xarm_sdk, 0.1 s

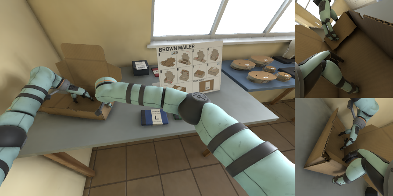R 595 182 50, 25 -10 -96, 61 78 8, 56, tips 13 8 105, 18 75 106, 4 77 105. L 653 327 13, 9 0 -100, -12 99 -2, 54, tips 14 8 103, 13 -82 106, 5 -37 62. Base. Head -3 30. Camera 216 -7 455, 71 -4 -70, -5 -100 1
right.set_servo_cartesian([595.5, 182.0, 50.3, 175.2, 14.7, 140.7])
right.set_gripper_position(590)
right.move_thumb(13.1, 7.5, 105.3)
right.move_index(17.6, 74.9, 105.8)
right.move_middle(3.5, 77.3, 105.2)
left.set_servo_cartesian([652.6, 327.2, 12.9, -179.1, 5.1, -173.1])
left.set_gripper_position(575)
left.move_thumb(14.4, 7.5, 102.9)
left.move_index(13.3, -82.2, 105.5)
left.move_middle(4.8, -36.9, 62.4)
base.move(0.0, 0.0, 0.0)
head.move(-3.0, 29.8)

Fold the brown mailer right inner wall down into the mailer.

right.set_servo_cartesian([597.1, 183.1, 43.2, 179.0, 18.6, 140.6])
right.set_gripper_position(543)
right.move_thumb(13.1, 9.4, 105.3)
right.move_index(17.6, 73.0, 105.8)
right.move_middle(3.5, 74.3, 105.3)
left.set_servo_cartesian([651.7, 330.0, -5.7, -178.0, 4.5, -173.3])
left.set_gripper_position(418)
left.move_thumb(17.9, 5.6, 103.2)
left.move_index(15.1, -73.8, 107.0)
left.move_middle(4.8, -36.1, 63.2)
base.move(0.0, -0.1, 0.0)
head.move(-3.1, 29.8)
